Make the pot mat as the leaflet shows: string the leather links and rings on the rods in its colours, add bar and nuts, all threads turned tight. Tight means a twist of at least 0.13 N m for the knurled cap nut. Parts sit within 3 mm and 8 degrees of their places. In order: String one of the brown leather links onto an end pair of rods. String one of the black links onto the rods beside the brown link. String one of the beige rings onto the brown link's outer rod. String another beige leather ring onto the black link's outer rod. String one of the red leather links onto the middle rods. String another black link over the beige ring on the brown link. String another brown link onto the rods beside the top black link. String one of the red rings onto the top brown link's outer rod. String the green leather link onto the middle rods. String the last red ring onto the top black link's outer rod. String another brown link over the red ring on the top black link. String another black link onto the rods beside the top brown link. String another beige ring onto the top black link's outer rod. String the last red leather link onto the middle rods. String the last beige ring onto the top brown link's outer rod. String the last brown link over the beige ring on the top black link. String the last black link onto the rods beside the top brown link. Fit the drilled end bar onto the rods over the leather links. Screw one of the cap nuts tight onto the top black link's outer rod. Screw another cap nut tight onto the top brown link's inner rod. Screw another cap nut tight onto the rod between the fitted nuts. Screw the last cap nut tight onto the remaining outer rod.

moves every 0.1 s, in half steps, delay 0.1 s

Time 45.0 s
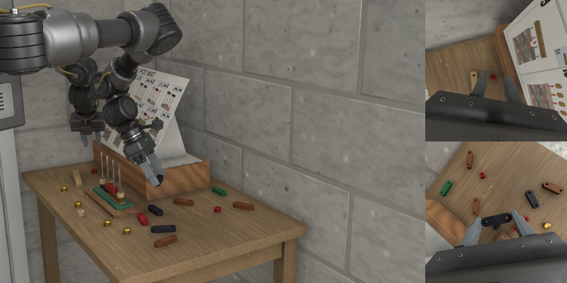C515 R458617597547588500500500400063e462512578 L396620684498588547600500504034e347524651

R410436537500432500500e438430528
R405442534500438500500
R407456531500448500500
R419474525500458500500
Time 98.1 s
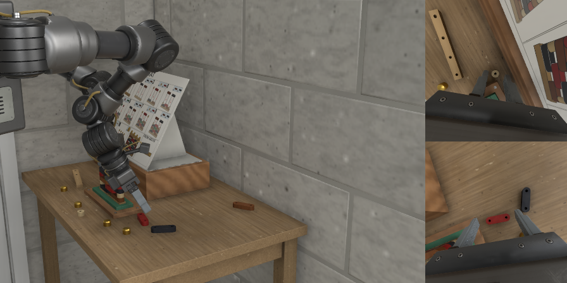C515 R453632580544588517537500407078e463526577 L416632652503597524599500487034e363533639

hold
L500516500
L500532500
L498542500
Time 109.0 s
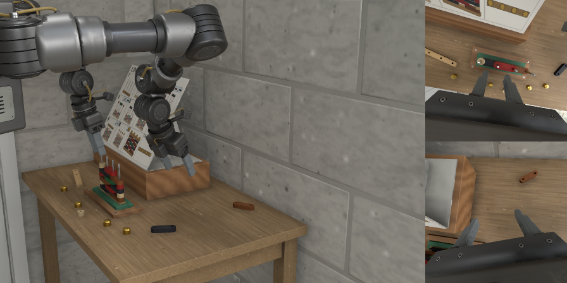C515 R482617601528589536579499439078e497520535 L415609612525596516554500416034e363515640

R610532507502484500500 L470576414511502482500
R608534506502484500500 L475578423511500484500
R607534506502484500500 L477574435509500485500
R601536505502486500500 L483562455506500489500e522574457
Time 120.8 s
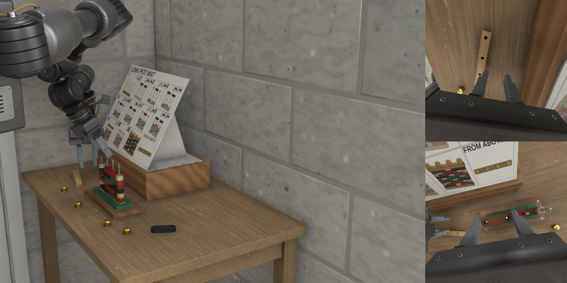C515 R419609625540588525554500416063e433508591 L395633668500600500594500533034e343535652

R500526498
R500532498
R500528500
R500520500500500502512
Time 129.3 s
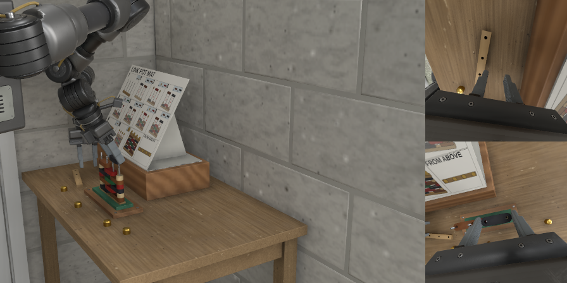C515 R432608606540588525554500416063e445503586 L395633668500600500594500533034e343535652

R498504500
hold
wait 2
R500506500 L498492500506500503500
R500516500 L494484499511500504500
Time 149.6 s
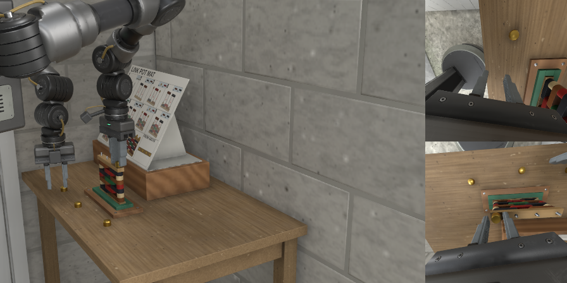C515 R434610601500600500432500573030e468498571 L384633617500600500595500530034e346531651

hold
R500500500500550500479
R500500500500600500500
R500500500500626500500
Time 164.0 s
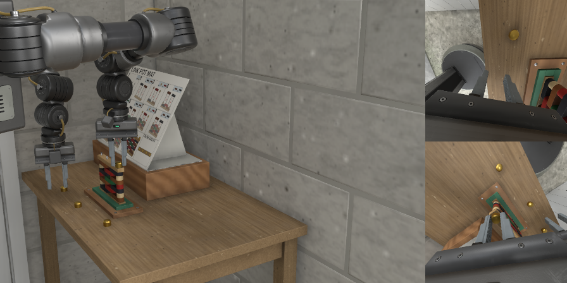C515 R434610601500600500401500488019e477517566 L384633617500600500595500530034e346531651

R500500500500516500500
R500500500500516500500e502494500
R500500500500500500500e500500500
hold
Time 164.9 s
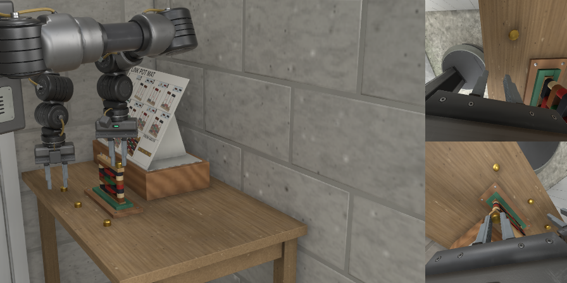C515 R434610601500600500400500494019e477517566 L384633617500600500595500530034e346531651

R500500500500550500500
R500500500500554500500
R500500500500544500512e498492502
R500500500500526500500
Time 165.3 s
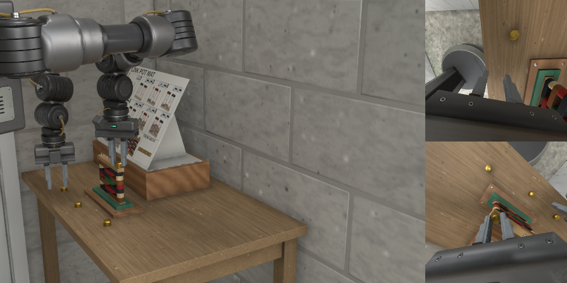C515 R434610601500600500403500523019e477518566 L384633617500600500595500530034e346531651

hold
hold
hold
hold
R500496498
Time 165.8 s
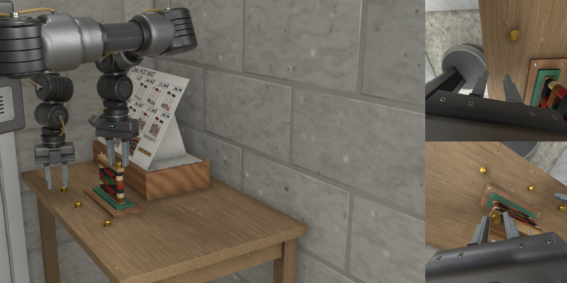C515 R434610601500600500405500531031e477517566 L384633617500600500595500530034e346531651

R499482496
R499470492500496500500 L500498498
R501470480500474500500 L507490495
R502480464500448500503 L516482489
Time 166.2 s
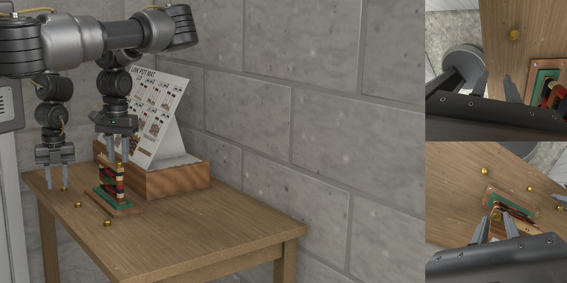C515 R434606599500600500403500524031e478514565 L385632617500600500595500530034e346531651

R503494458500428500500 L541480473
R503510458500422500500e515496484 L564484460
R504518462500420500500e508502489 L573494452
R504520466500420500500e512504488 L564506456
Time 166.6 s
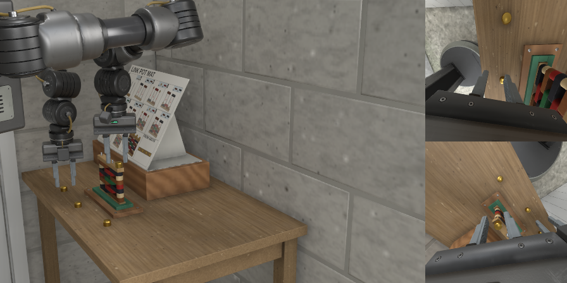C515 R434606591500600500404500472034e481512561 L395629610500600501595500530034e356529645

R501520468500418500500 L542518471
R501518470500418500500 L518520489
R501518472500418500500 L504516499
R500518474498418500500
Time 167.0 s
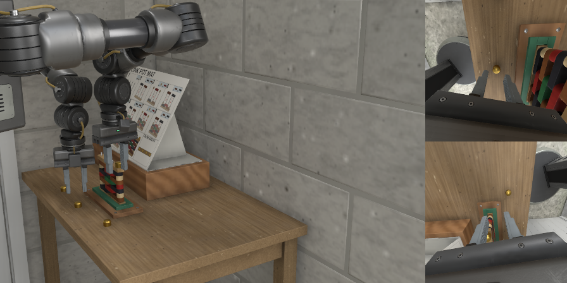C515 R435610585500600500429500429034e483514559 L401633606500600501595500530034e362532640

R503518472500418498500e505508493 L500502500
R503518472500418500500e505506493
R502516474500420500500e508506491
R502514476500420500500e508508491
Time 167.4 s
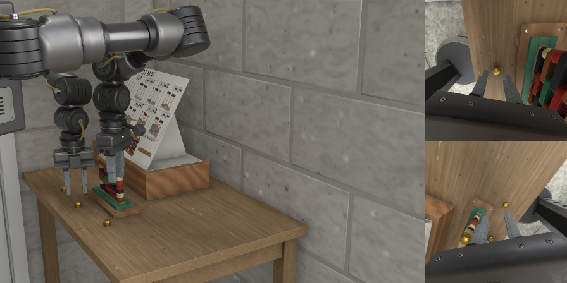C515 R436614579500600500486500401034e484516557 L401633606500600501595500530034e361533640

R501518472500418500500e508514491
R502516474500420500500e508510491
R502516474500418500500
R502516474500420500500
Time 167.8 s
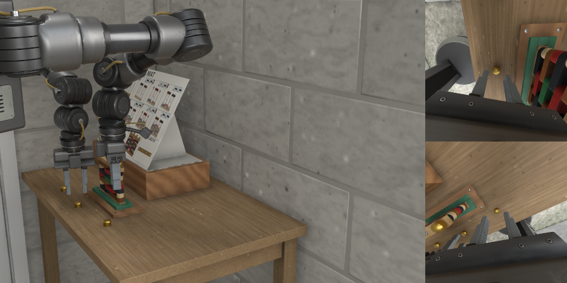C515 R436617574500600500535500406034e485518556 L401633606500600500595500530034e361533640

R501518472500418500500
R501516472500420500500
R503516472500418500500
R503518472500418500500e506514489
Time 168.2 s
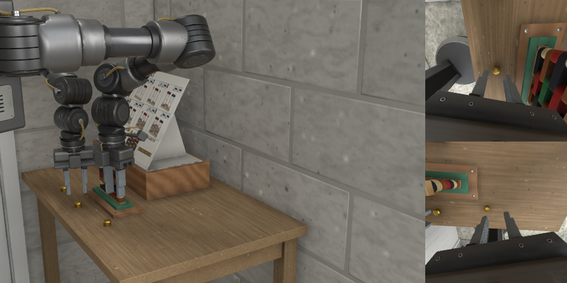C515 R437621568500600500585500447034e488523553 L401633606500600500595500530034e361533640

R503520472500420500500e504514490
R503522472500420500500
R501524472500420500500
R501526470500420500500
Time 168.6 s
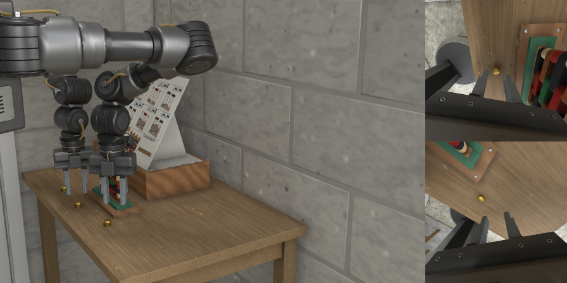C515 R437626562500600500600500501034e489527550 L401633606500600500595500530034e361533640

R503530472500424500500
R502532478500430500500
R500528486500446500500
R499520492500464500500e501516494
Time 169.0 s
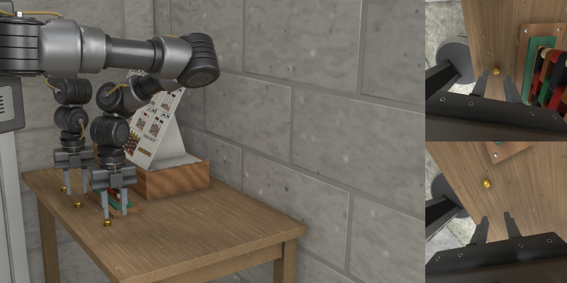C515 R437632558500600500588500547034e490533547 L401633606500600501595500530034e361533640

R500510498500482500500e500502500
hold
hold
hold
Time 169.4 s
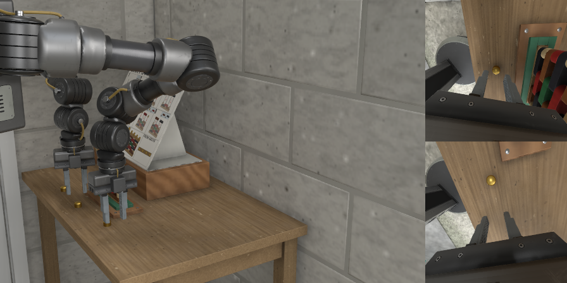C515 R437633557500600500584500554034e490533547 L401633606500600500595500530034e361533640

hold
hold
R500500498 L500498500
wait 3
L500516500
L500532498
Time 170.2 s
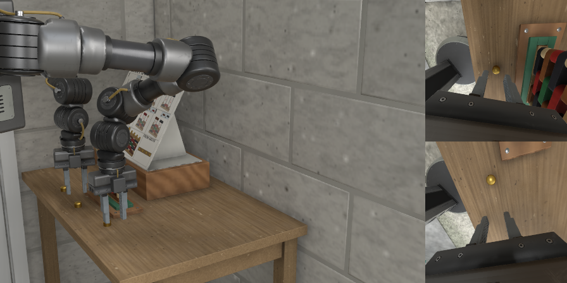C515 R438633557500600500584500554034e490533547 L401634606500600501595500530034e361534640

L500542498
L500540500
L500532500
L500520500500500500475
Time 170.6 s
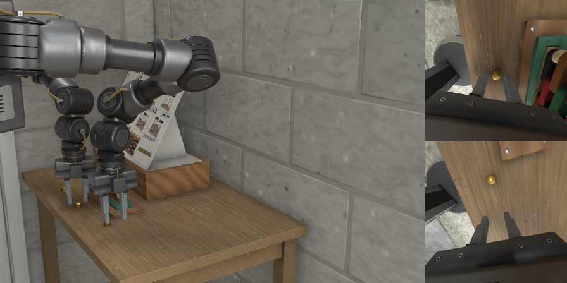C515 R438633557500600500584500554034e490533547 L401642606500600500595500530034e362540638

hold
L500502500
hold
L500498500
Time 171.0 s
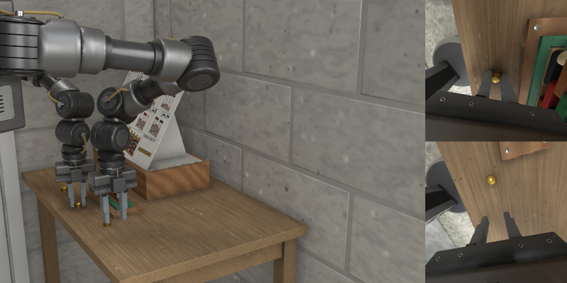C515 R438633557500600500584500554034e490533547 L401643606500600500595500530020e362540638

L500484500500496500500
L502468502500490500500
L506450503500466500500e496470511
L509440506500442500500e496468511
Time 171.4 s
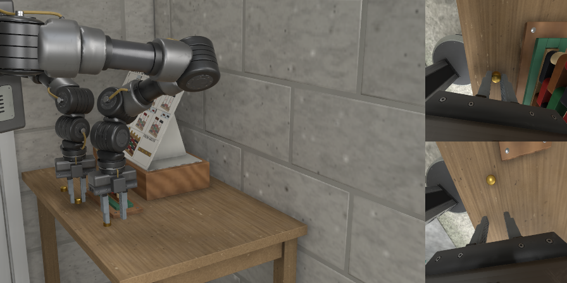C515 R438633557500600500584500554034e490533547 L402637606500600500592500540020e361537639

L514438511500426500500e496466511
L518442511500422500500
L520446512500420500500e501464504
L518448511500420500500e504456503
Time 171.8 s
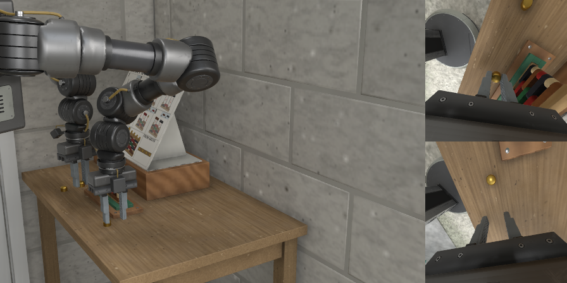C515 R438633557500600500584500554034e490533547 L405626608500600500564500577020e361532641

L516448511500420500500e508446499
L516448511500418500500e506450499
L522448514500418500500e509448495
L529454519500418500500e510458491
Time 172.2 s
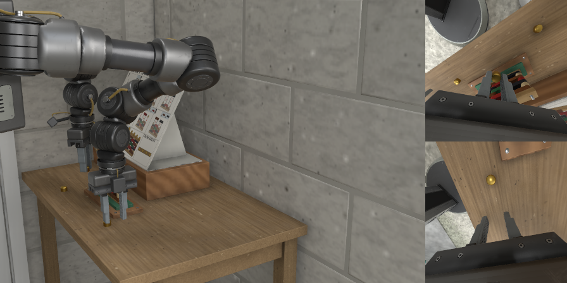C515 R438633557500600500584500554034e490534547 L409615611500600500505500600020e363520641

L538454525500420500500e512468492
L542458527500422500500e515466484
L544464528500432500500e517470483
L542476527500444500500e518484481
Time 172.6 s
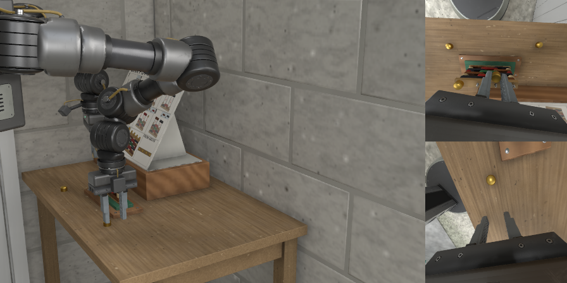C515 R438633557500600500584500554034e490534547 L417606617500600500453500588020e366513638

L531494520500464498500
L518510511502480498500
L507510505
L500506502500498500500
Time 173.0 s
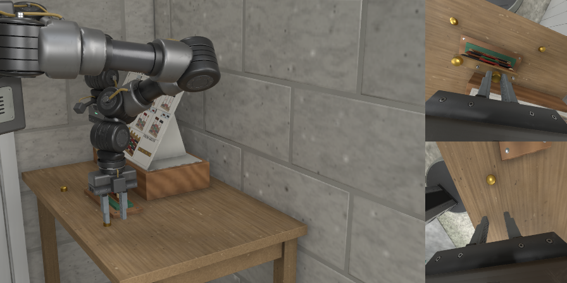C515 R438633557500600500584500554034e490534547 L422606619500600501438500578020e367514636

hold
hold
hold
L500504498
L500508498
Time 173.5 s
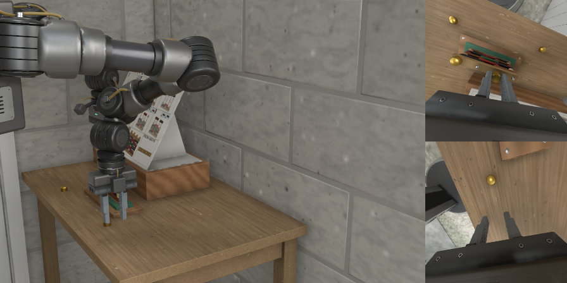C515 R438633557500600500584500554034e490534547 L421607619500600500437500578020e368515636

L500516498
L500520500
L500516500
hold
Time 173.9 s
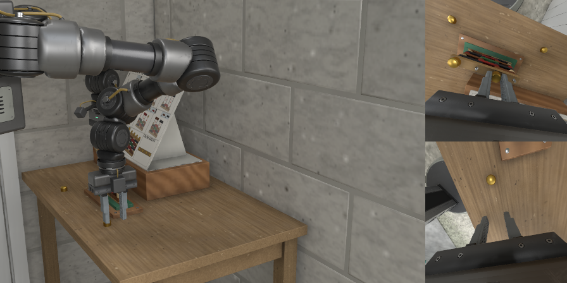C515 R438633557500600500584500554034e490534547 L421610619500600500437500578020e368517635

hold
L500500498500550500500
L500500498500598500500
L500500498500626500500e508464489
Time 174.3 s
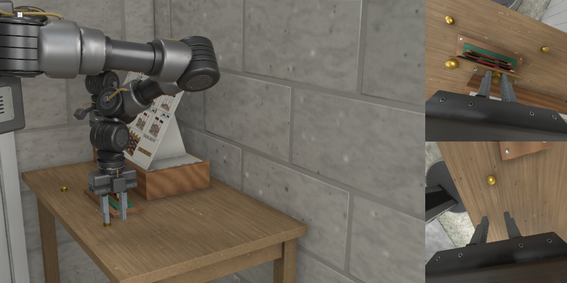C515 R437633557500600500584500554034e490534547 L421610619500600500446500584020e368517635

L500500498500626500500
L500500498500626500500
L500500500500626502500
L500500500500626502500e505490493
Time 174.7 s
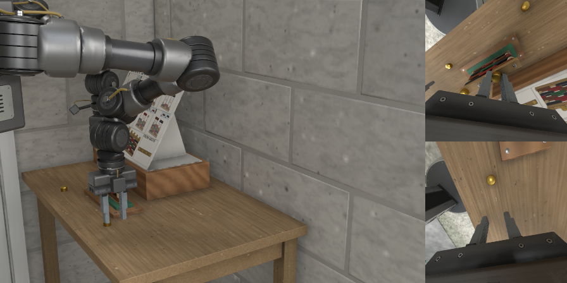C515 R437633557500600500584500554034e490534547 L421610619500600500542500591020e370509632

L500500500500626500500
L500500500500626500500e500502500
L500502500500628500500e500502500
L500502500500626500500e500500500
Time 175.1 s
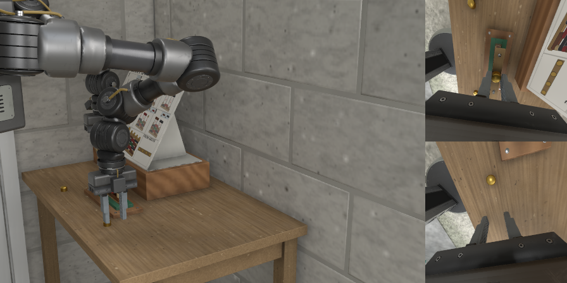C515 R438633557500600500584500554034e490534547 L421610619500600500597500525020e370508632

L500502500500628500500e500498500
R500500500 L500502500500628500500e500508502
L500502500500628500500e500510502
L500502500500626500500e500500500
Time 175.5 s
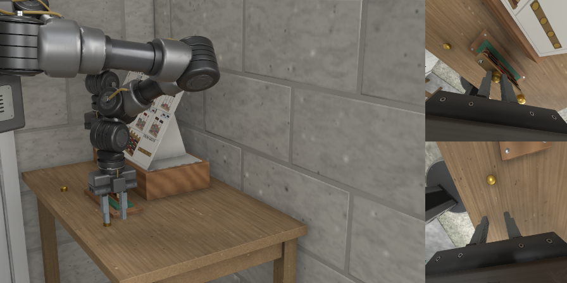C515 R438633557500600500584500554034e490533547 L421610619500600500580500439020e370508632

L500502498500626500500e503498496
L500502498500628500500e500502500
L502502498500628500500e500508502
L502502500500628500500e502504498
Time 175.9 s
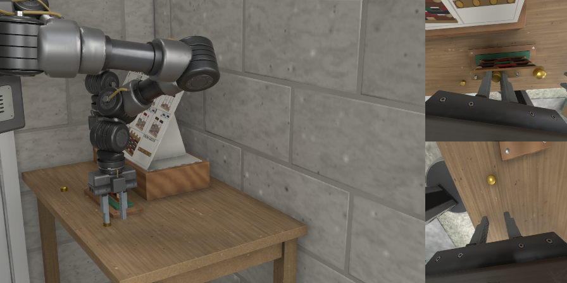C515 R437633557500600500584500554034e490534547 L421610619500600500503500400020e370508632

L502502498500628500500e500500500
L500502498500626500500e500500500
L500502498500626500500e500500500
L502502498500626500500e503496496
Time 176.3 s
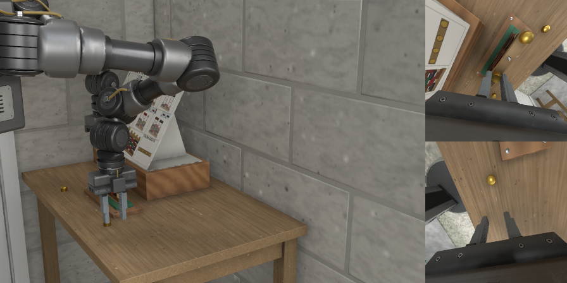C515 R437633557500600500584500554034e490534547 L421610619500600500432500427020e370508632

L500502498500612502510
L500502498500528500500
L502502498500436500500
L502502500500384500500
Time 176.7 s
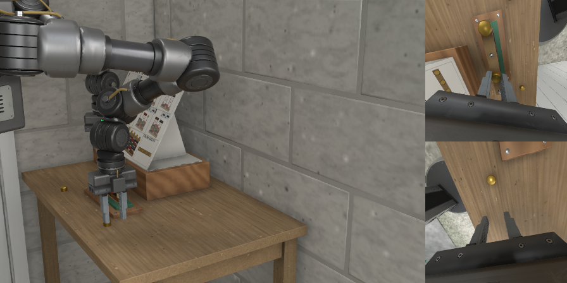C515 R437633557500600500584500554034e490534547 L421610619500600500402500482021e371507631

L500500502500372500500
L498500502500372500500
L498498500500372500500
L500498500500372500500
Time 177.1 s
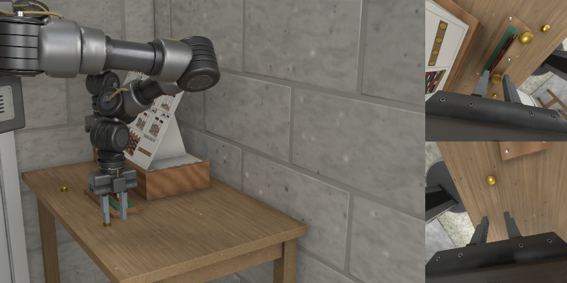C515 R438633557500600500584500554034e490533547 L422611619500600500458500409030e368516635

L500498500502374500500e499512504
L500498500502374500500e502498498
L500498498502372500500e502496500
L500496500500372498500e497498504
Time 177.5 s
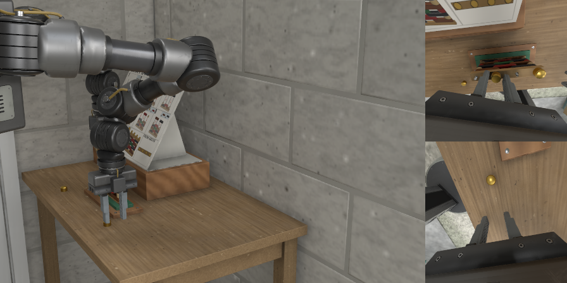C515 R438633557500600500584500554034e490534547 L422610619500600500544501410030e368517635

L500496500500372500500e500496498
L500494502500372500500e502492502
L498502498500374500500e500502498
L500498500500372498500e497498504
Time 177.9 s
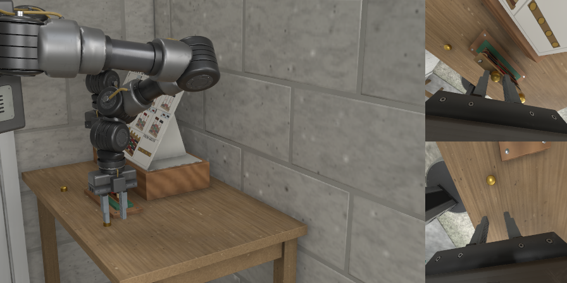C515 R438633557500600500584500554034e490533547 L422610619500600500598500479030e368517635

L500500500500372500500e500498498
L500498500500372500500e500500498
L500500498500372500500e502498498
L500498500500372500500e500502502
